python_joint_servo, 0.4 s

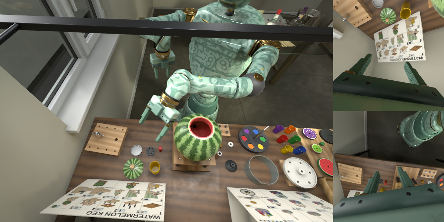R joints 98 25 -73 97 -139 138 141, 460 -96 341, 1 -2 -100, -86 50 -2, 50. L joints 99 14 -80 59 80 -79 65, 734 97 367, 70 -6 -71, 10 100 1, 92. Torso joints 360. Base. Camera 893 314 877, -43 -37 -83, -67 74 1
right.servo_j([1.716, 0.433, -1.274, 1.700, -2.431, 2.417, 2.456])
right.gripper.move(0.050)
left.servo_j([1.730, 0.243, -1.397, 1.028, 1.389, -1.371, 1.135])
left.gripper.move(0.092)
torso.move(0.360)
base.move(0.000, 0.000, 0.000)

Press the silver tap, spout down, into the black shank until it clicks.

right.servo_j([1.716, 0.431, -1.274, 1.700, -2.431, 2.417, 2.456])
left.servo_j([1.730, 0.244, -1.397, 1.029, 1.389, -1.371, 1.135])
base.move(0.043, -0.033, -0.002)
